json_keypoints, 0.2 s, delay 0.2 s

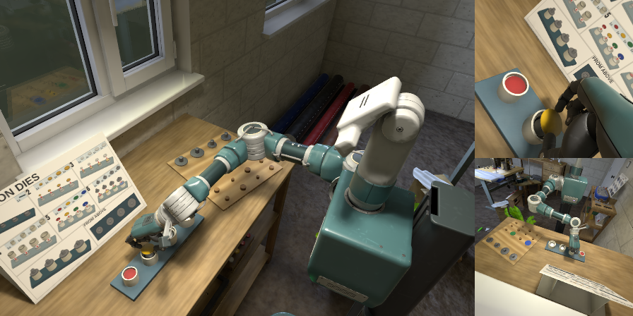R 546 133 62, 0 1 -100, 93 36 0, 20, tips 17 22 107, 17 70 108, 6 45 64, -10 42 57, -21 41 52. Base. Camera 118 525 889, 30 -70 -65, -90 -44 6
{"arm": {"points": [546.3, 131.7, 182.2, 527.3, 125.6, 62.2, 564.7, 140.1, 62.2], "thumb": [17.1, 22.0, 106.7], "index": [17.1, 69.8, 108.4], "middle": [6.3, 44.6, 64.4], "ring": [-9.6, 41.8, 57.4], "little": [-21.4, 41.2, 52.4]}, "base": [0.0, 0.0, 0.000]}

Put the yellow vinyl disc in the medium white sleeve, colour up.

{"arm": {"points": [546.1, 132.3, 167.4, 534.0, 128.9, 47.4, 557.7, 138.0, 47.4], "thumb": [17.2, 24.6, 105.4], "index": [17.9, 64.5, 106.6], "ring": [-9.7, 41.9, 57.1], "little": [-20.7, 40.4, 53.1]}}
